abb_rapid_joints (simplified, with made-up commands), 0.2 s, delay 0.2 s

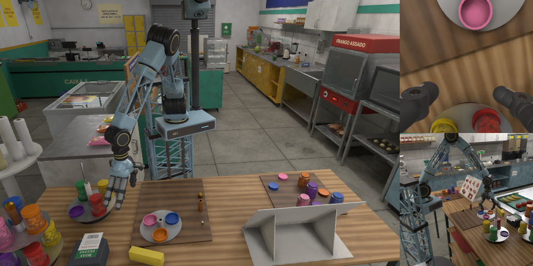R joints 25 32 -27 117 26 36 -25, 452 -417 173, 1 0 -100, 72 -69 0, 66, tips 0 -46 176, 30 122 160, 0 43 178, -30 120 161. Torso joints 650. Base. Camera 1375 -521 899, -79 42 -45, 47 88 0
MoveAbsJ [24.7,32.4,-27.3,117.3,25.6,35.9,-25.5], v10, fine, tool0;
g_MoveTo 66.0;
Set_thumb [0.0,-46.0,175.8];
Set_index [30.3,121.6,159.8];
Set_middle [0.0,43.3,177.7];
Set_ring [-30.3,119.7,161.5];
Set_torso [649.7];
Set_base [0.0,0.0,0.0];

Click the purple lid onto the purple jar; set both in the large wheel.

MoveAbsJ [15.8,28.9,-22.1,123.5,23.8,31.7,-24.8], v400, fine, tool0;
g_MoveTo 66.7;
Set_thumb [0.0,-46.0,175.9];
Set_index [30.3,126.1,156.1];
Set_ring [-30.3,125.8,156.6];
